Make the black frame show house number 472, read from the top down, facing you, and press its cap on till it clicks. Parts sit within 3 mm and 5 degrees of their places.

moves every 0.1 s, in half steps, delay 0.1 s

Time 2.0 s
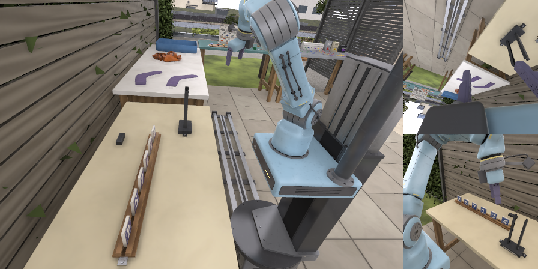C533 R548554486499595532430523433072e547510389

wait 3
R499498498500498500500
R499498496499496498500
R498496494499496498500
R497496492499494498500e515490495
R499494492499492498500e521486495
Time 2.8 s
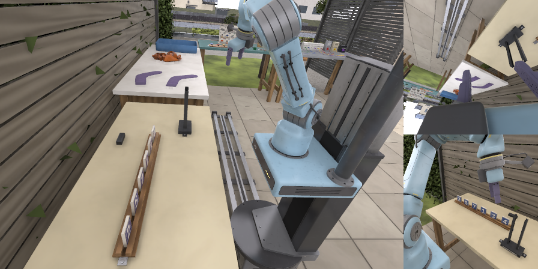C533 R548553485500595532432523430072e549509388

R499494492497492499500e522486497
R497494491497490497500e524486496
R498494488499490496500e525486493
R498492488499488496500e527486493
R498492488498486494500e530484496
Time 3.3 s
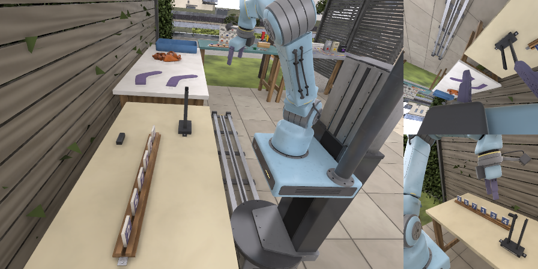C533 R547551483499595530440524423072e556506386

R498490488498486494500e533482497
R497490486496484495500e535480498
R497490486496482495500e538480500
R498490488498482494500e540480501
R497490486498480494500e543478502
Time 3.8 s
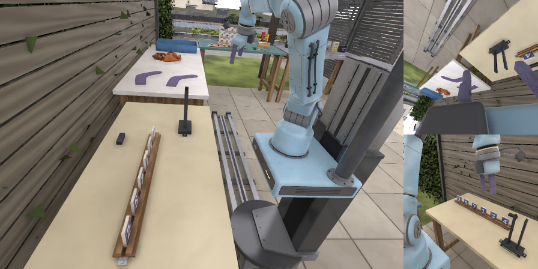C533 R547549479500596528456525413072e566500386

R495490487498480494500e544478504
R496488489499478492500e545478508
R497488491499476492500e546476511
R497490491499476492500e546476516
R495492491499476492500e546478518
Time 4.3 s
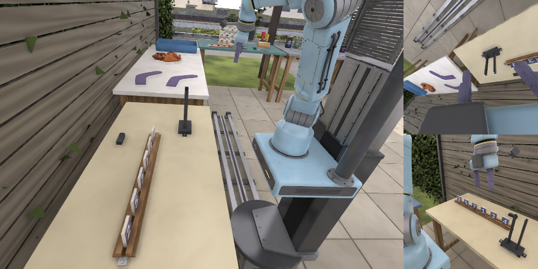C533 R546546476501596527476526406072e579494388

R493492492499476492500e546478522
R492490494499474492500e546478529
R490492495499472492500e543480532
R488494496499470492500e542480534
R484494497500470489500e539480539
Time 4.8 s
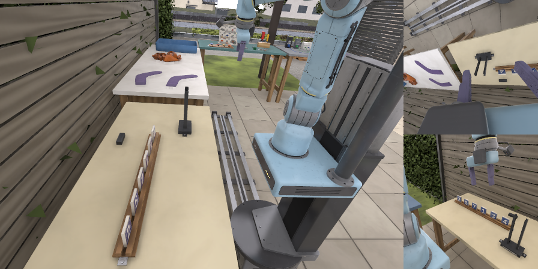C533 R543544474502596526507526404072e591488396

R483494500502470489500e534482543
R478496499503470490500e532484544
R477498500501468491500e528486550
R473500501503466490500e522488552
R470502500503466490500e518488553
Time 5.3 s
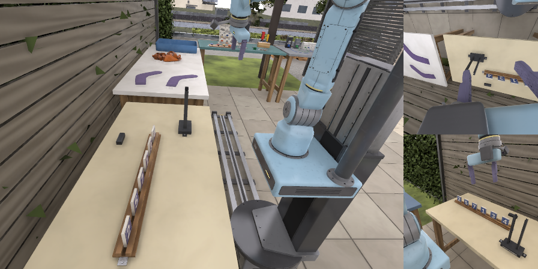C533 R537543474502596529535527410072e599484409

R465504497503466490500e513490555
R461506499506466492500e505492556
R456508496506466492500e500494555
R453510493506464492500e493498558
R450512490506464492500
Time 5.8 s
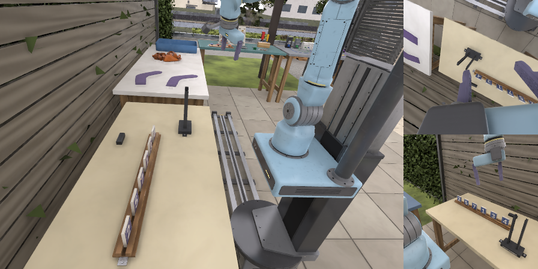C533 R524545473499594534567526431072e600482425

R444514486506464492500
R442518484508464493500
R438520479508462493500e466506548
R438520473508462493500e461508541
R435524465508464493500e456510539
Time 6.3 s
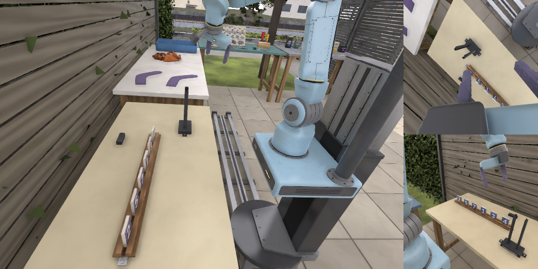C533 R509550468494592539587524457072e592483438

R432526464509464495500e451514536
R430528457509462495500e447516529
R434530451509462495500e444518522
R432532445509462495500e440520517
R432534439509462497500
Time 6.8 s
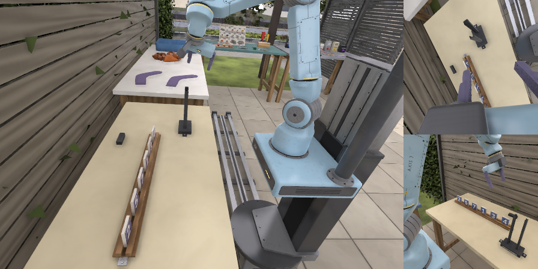C533 R491558455484589543598521493072e576488446

R436536431509462497500
R441536427508464497500
R441540421508464497500
R446542417510464499500
R450540411510464499500
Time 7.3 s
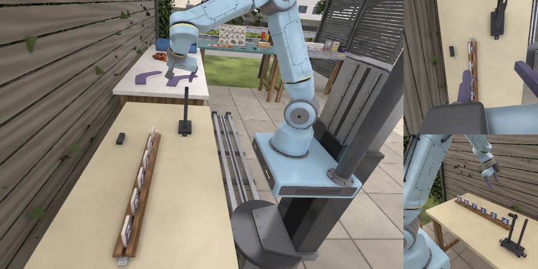C533 R474569434471586543594517529072e559495445

R455540408508464499500
R459544406508466499500e443532475
R465544404509466501500e443536471
R470544402509466501500e447534463
R477544398508468499500e451534458
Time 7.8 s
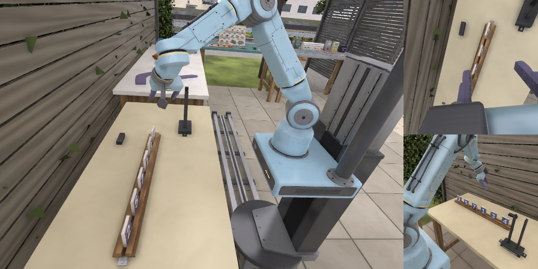C533 R464582405457582537578512562072e543504436

R482546398508468499500e455534454
R487546401507468502500e460534452
R493544401507470502500e466534450
R497542401507470502500e470534449
R502542402507472502500e472534450
